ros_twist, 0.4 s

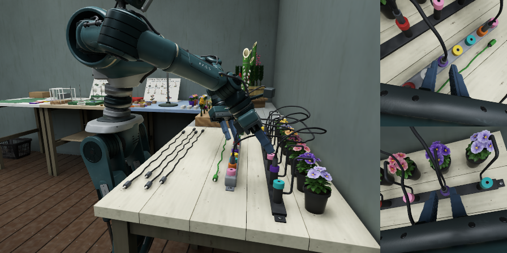R 588 -236 118, 58 1 -81, 2 -100 0, 23. L 472 -37 91, 37 -46 -81, -76 -65 2, 23. Base. Camera 527 -896 322, -24 95 -22, 97 24 0

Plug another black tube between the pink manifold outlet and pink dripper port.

right_twist: {linear: {x: -0.123, y: 0.003, z: 0.171}, angular: {x: -0.55, y: 0.54, z: 0.54}}
right_gripper: {position: 0.023}
left_twist: {linear: {x: -0.106, y: 0.166, z: 0.090}, angular: {x: 0.60, y: 0.21, z: -0.23}}
left_gripper: {position: 0.023}
cmd_vel: {linear: {x: 0.000, y: 0.000}, angular: {z: 0.000}}
